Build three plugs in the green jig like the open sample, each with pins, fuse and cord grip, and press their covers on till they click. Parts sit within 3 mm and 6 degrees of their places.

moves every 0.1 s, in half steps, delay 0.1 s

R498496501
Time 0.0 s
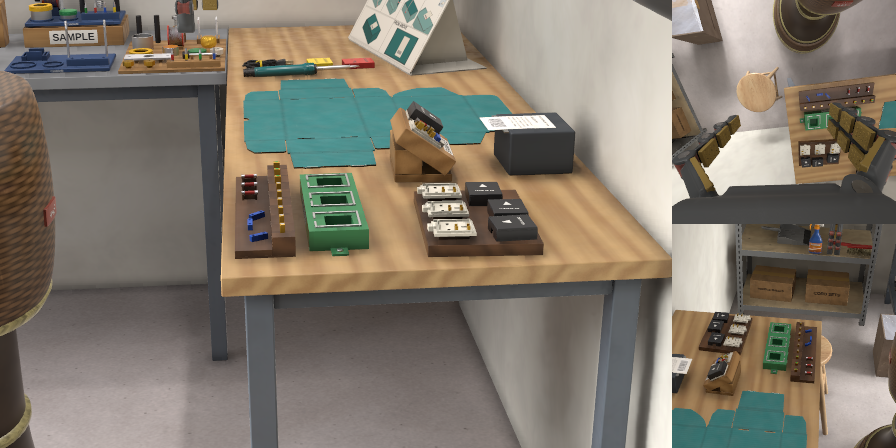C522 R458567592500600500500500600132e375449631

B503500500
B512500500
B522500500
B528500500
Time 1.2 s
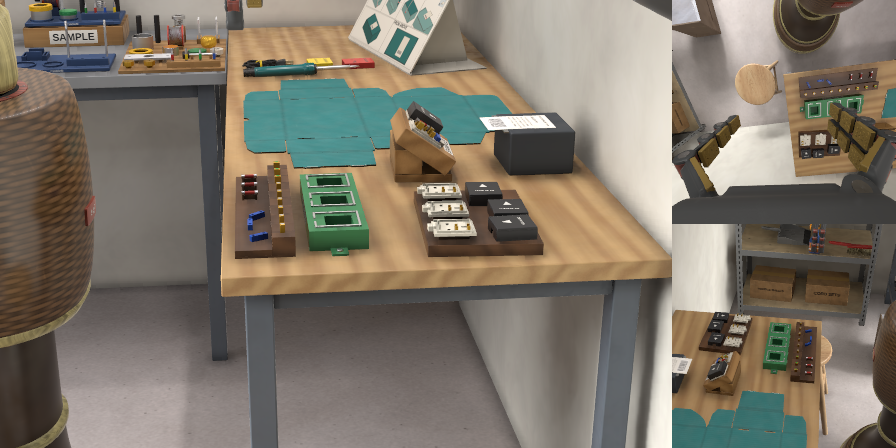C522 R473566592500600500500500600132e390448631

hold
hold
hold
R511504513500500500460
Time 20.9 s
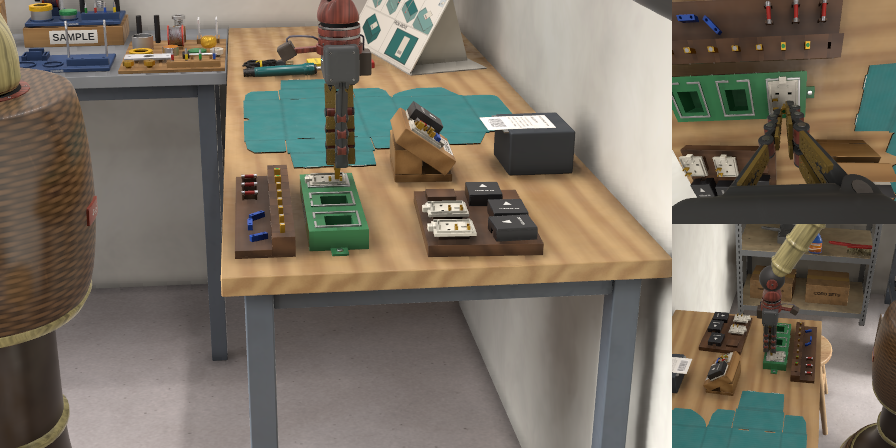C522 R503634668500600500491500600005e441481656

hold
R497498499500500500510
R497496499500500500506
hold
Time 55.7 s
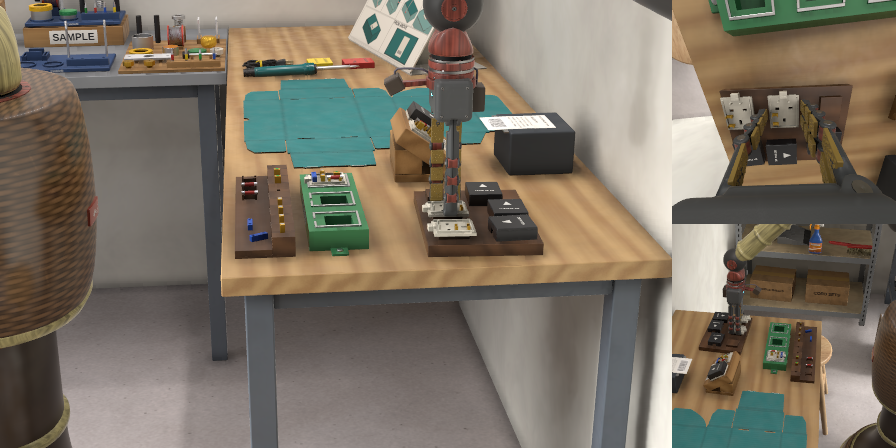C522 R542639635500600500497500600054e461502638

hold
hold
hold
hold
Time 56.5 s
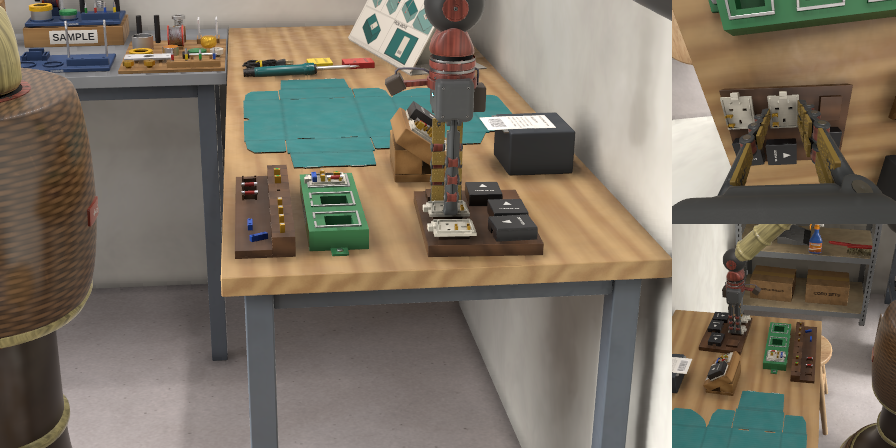C522 R542639635500600500497500600043e462502638

hold
hold
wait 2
R497484499
R496470499
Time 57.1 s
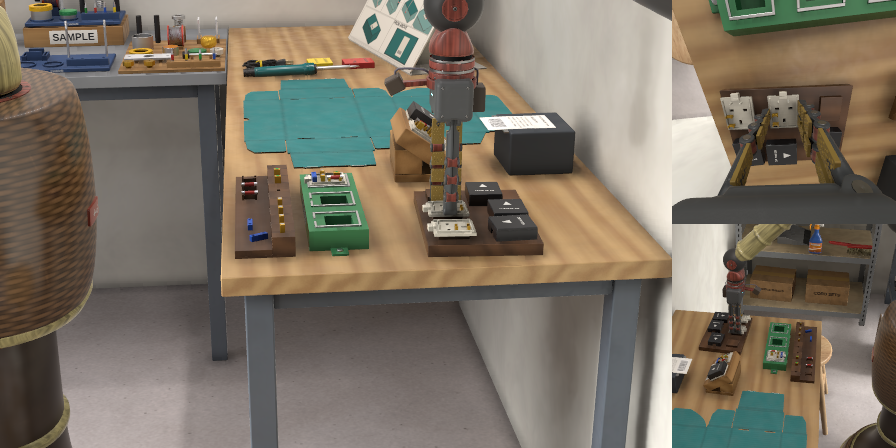C522 R542639635500600500497500600043e461502638

R482464504
R461470508500498500500
R436480516
R415492523500496500500
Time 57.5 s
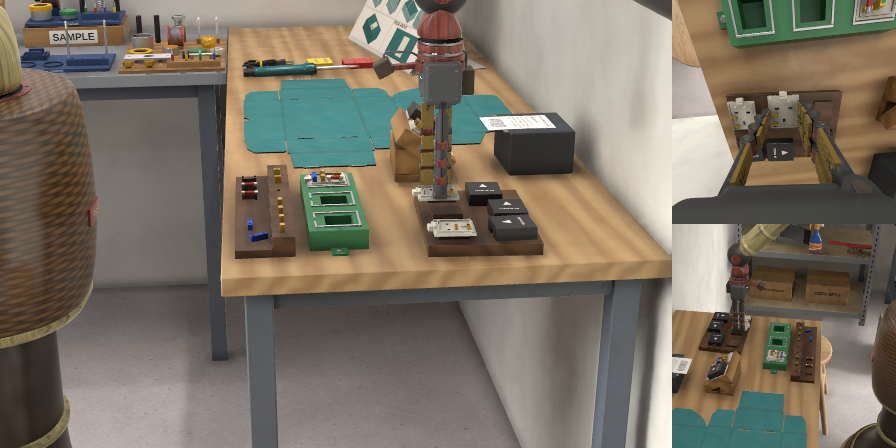C522 R537632636501600500496500600043e457495638

R405498524
R405498524501496502500
R407500524
R411502522501496502500
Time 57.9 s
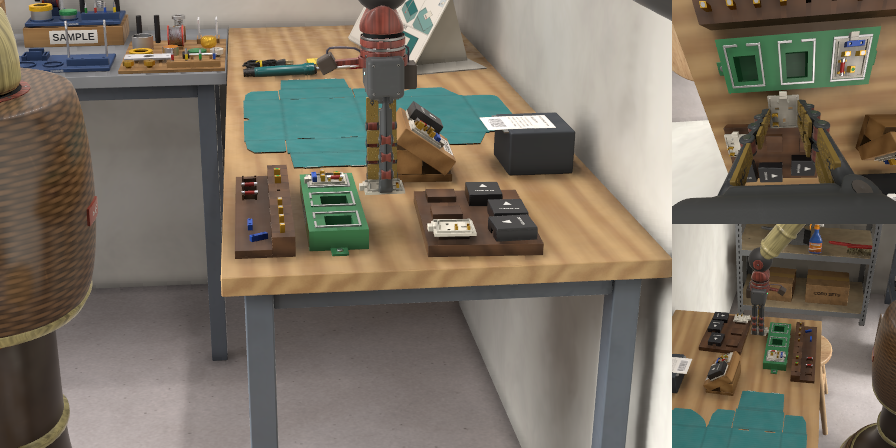C522 R516632642501600500494500600043e448485641

R426504518501496502500
R441508513
R461510508501498502500
R478506505
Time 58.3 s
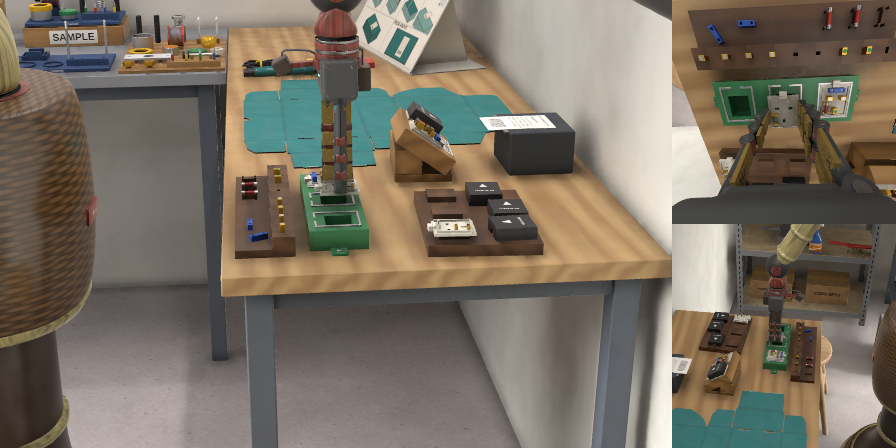C522 R502634645500600500492500600043e441480643

R490500501
hold
hold
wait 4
R497504499506500506500
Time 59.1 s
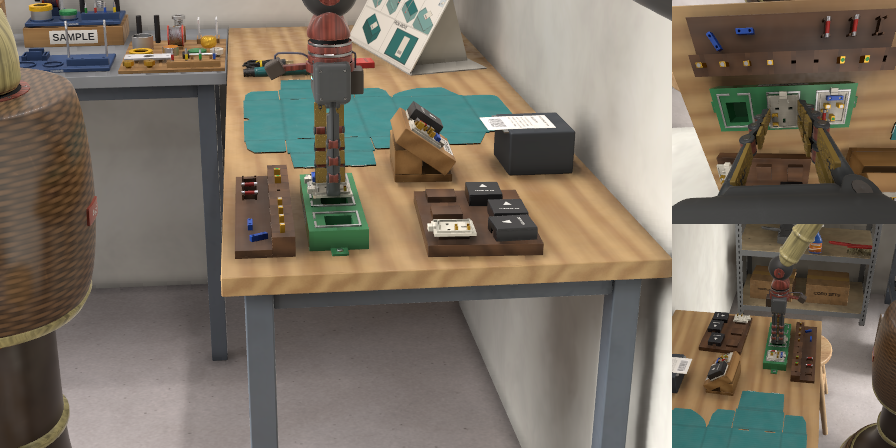C522 R500635646500600500491500600043e440480644

R497508499510502511500
R499508496507502508500
R501504496
hold
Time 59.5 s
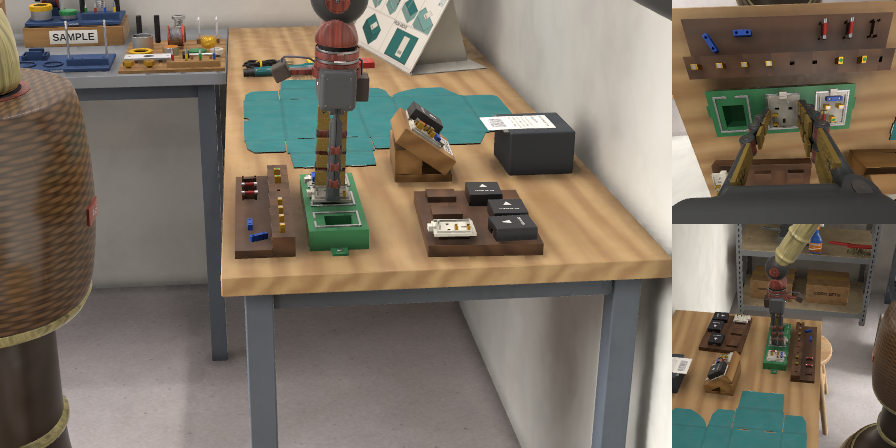C522 R500637646494600505492495600043e443483642

R497496499
R501496497
R503498495
R501500496497500497500
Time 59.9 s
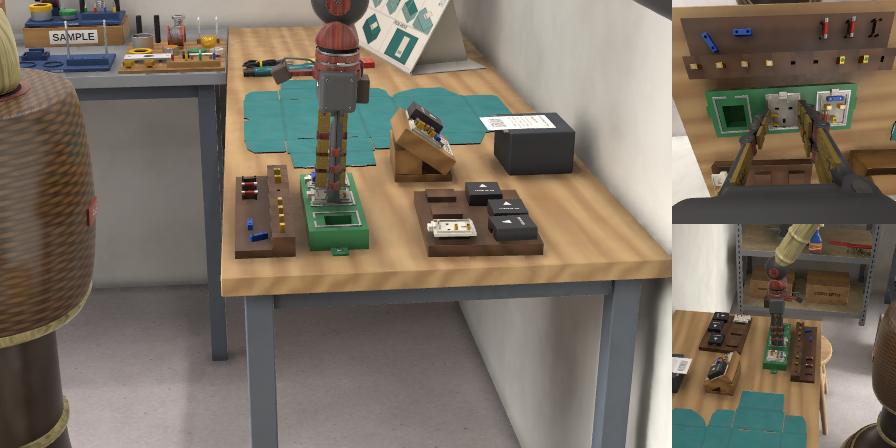C522 R500638646495600504492495600043e444483642

R497500499493500492500
R496502499493500492500
R496502499496500495500
R497502499499500496500
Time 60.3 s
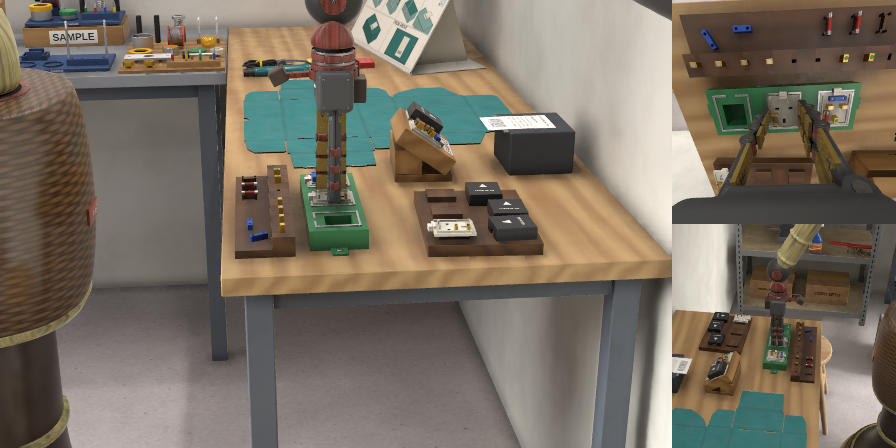C522 R500638646499600501492499600043e442482643

hold
hold
hold
hold
R497498499500500500510
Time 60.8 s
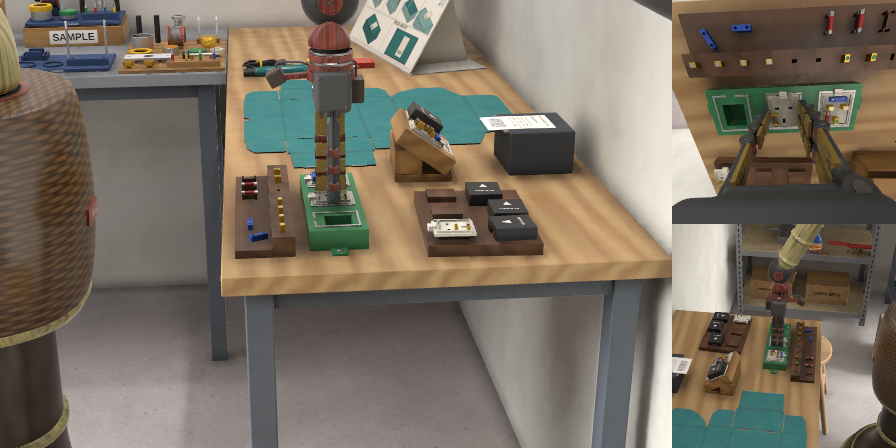C522 R500639646500600500492500600043e442482644

R497498499500500500506
hold
hold
hold
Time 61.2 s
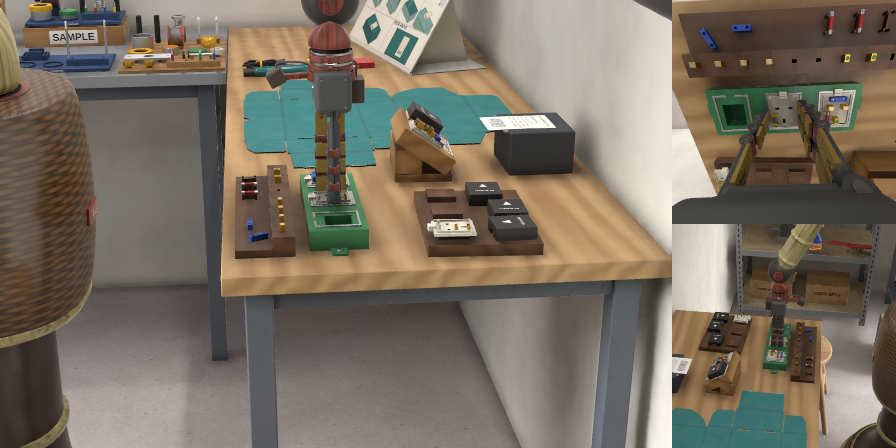C522 R500639646500600500492500600046e442482644

hold
hold
hold
R499484498
R498472501500500500467
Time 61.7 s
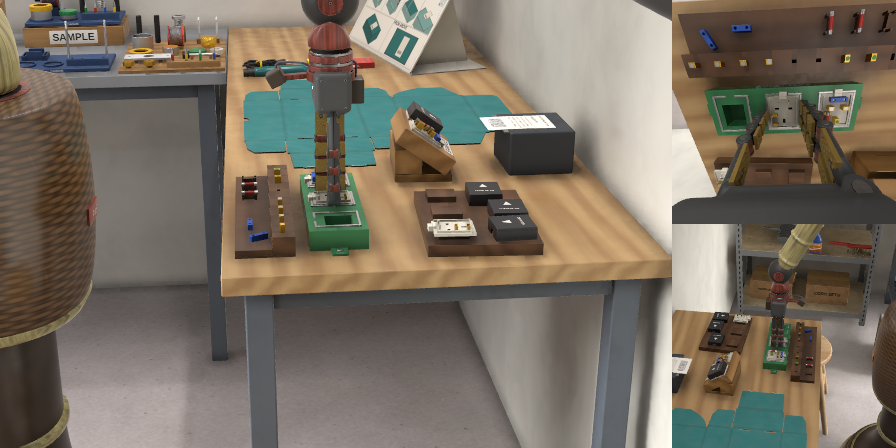C522 R500639646500600500492500600049e442482644

R487466513
R474470531
R459482555
R448496573
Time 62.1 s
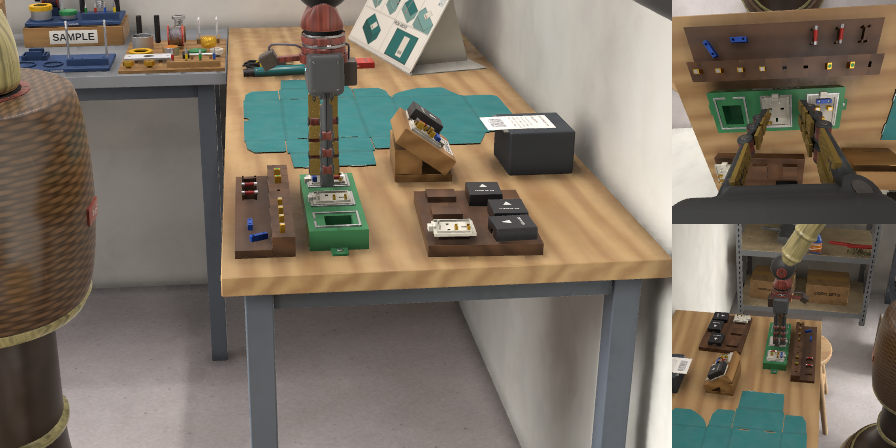C522 R496632651500600500492500600044e438478646

R444504579
R445504577
R450502567
R460500553
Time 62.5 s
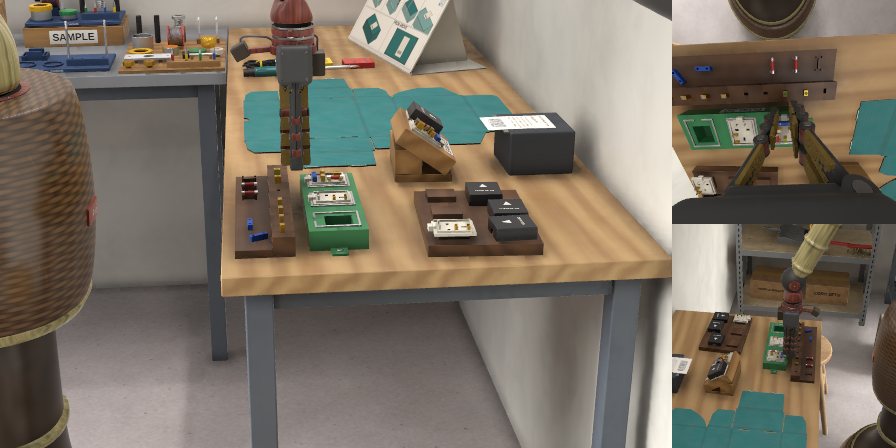C522 R486634666500600499492501600016e432475655

R474500536502500499500
R485498519
R492498507
hold
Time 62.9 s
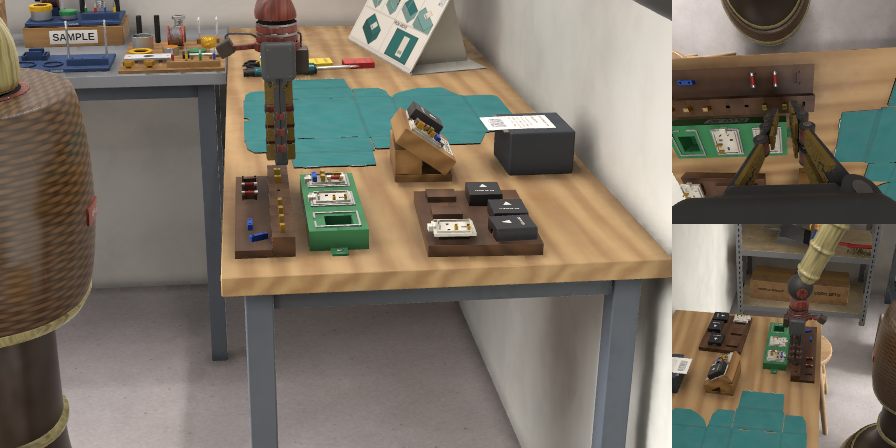C522 R479634675501600499492501600016e429474660

R497496499
R497496499
hold
hold
R499508498
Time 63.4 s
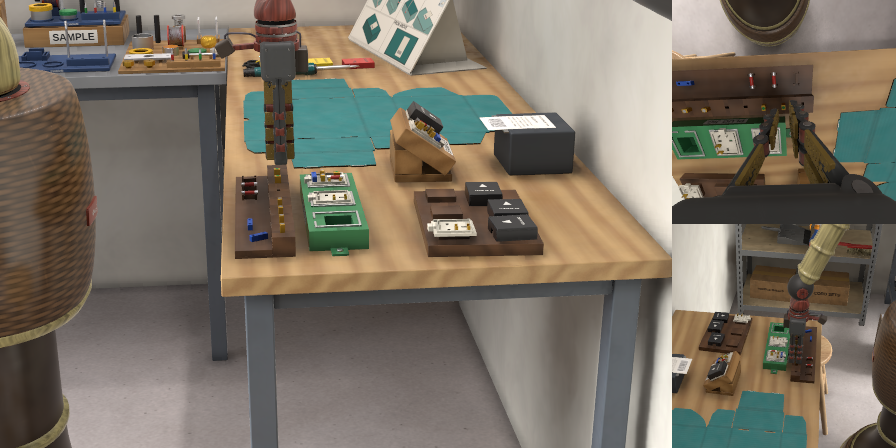C522 R479634675500600500492500600016e429474660

R499520498
R499520498
R499512498
R497504499
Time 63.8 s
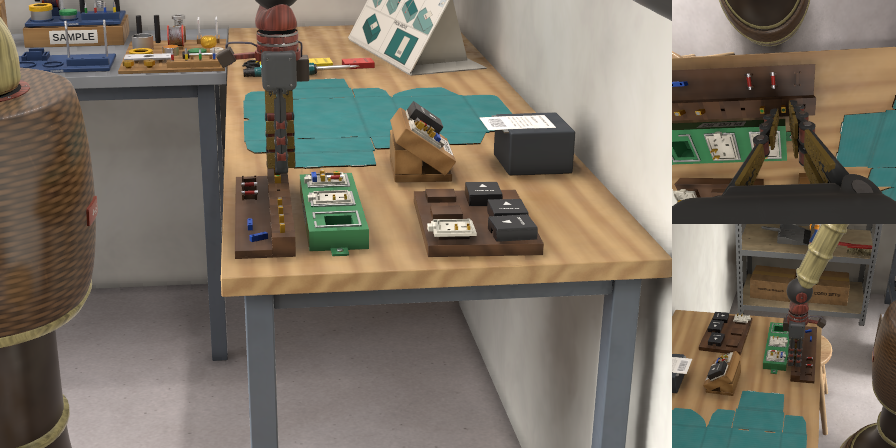C522 R479638675500600500492500600016e432477661

hold
hold
R499496498500500500483
hold
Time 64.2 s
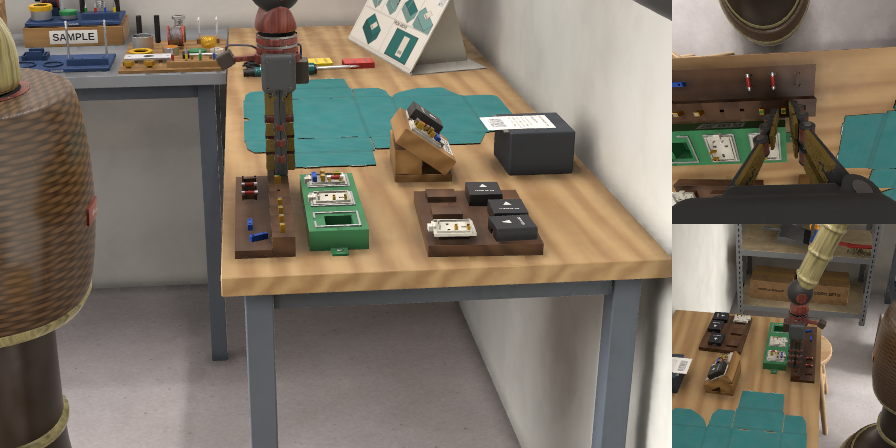C522 R479639675500600500492500600016e432477661

hold
hold
hold
hold
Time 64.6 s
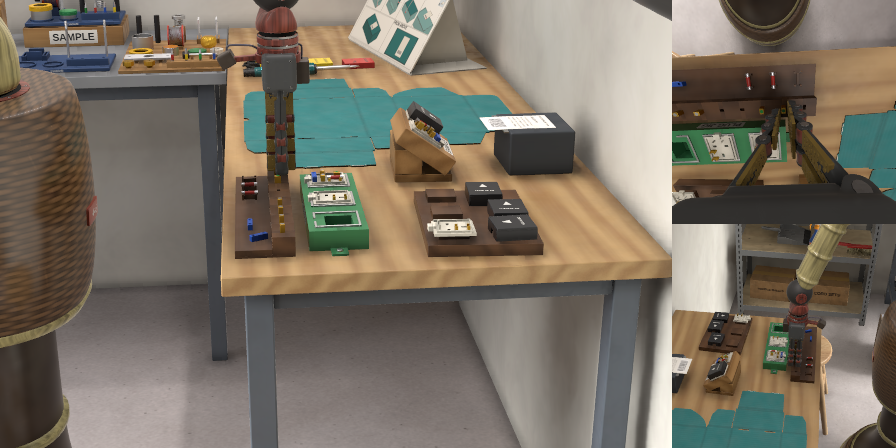C522 R480639675500600500492500600008e432477661

hold
hold
hold
hold
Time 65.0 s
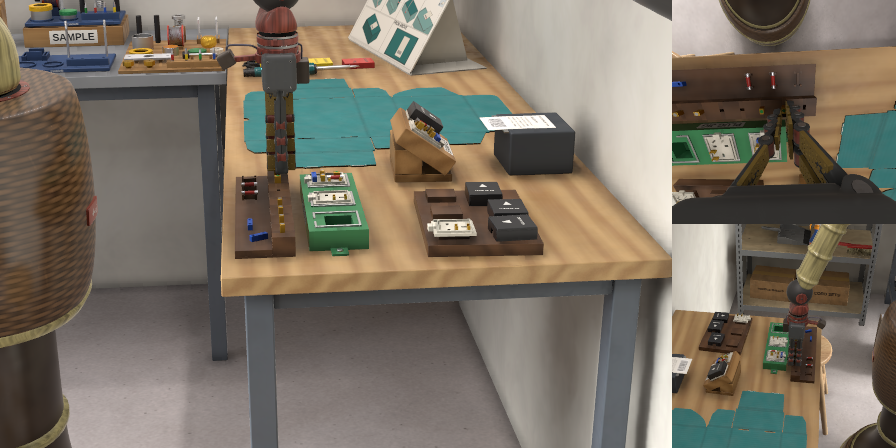C522 R480639675500600500492500600006e432477661

hold
hold
R497486499
R497472499
R497460499
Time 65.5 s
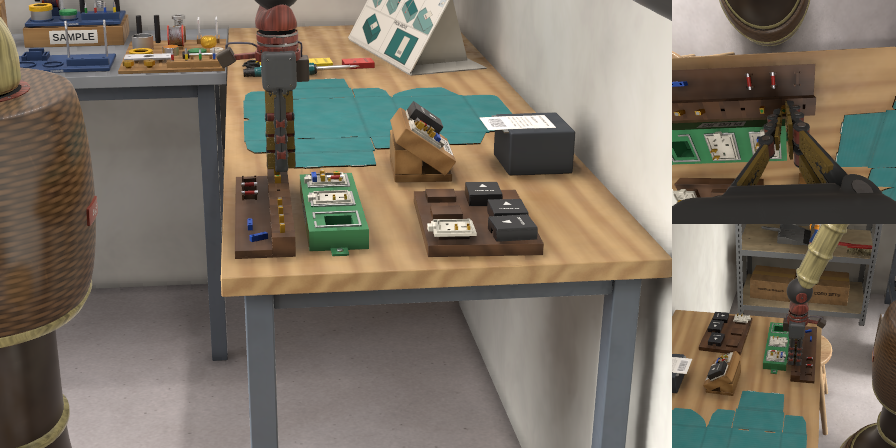C522 R479638675500600500492500600005e432477661

R501454496
R513454481
R529460466
R549476442
